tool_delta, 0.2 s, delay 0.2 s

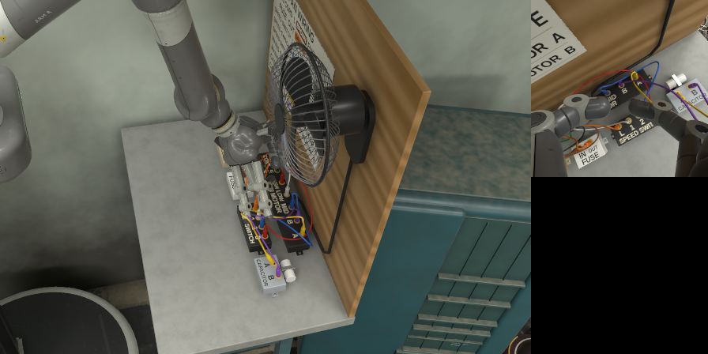R 93 1009 957, 63 78 -2, -26 19 -95, 20, tips 0 -23 157, 30 125 157, 0 21 160, -30 124 158. Base. Camera 1211, 5 73 68, 100 -7 0

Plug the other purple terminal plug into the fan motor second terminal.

R504483483501493505499t500500500m500500500r500514482 B500500500
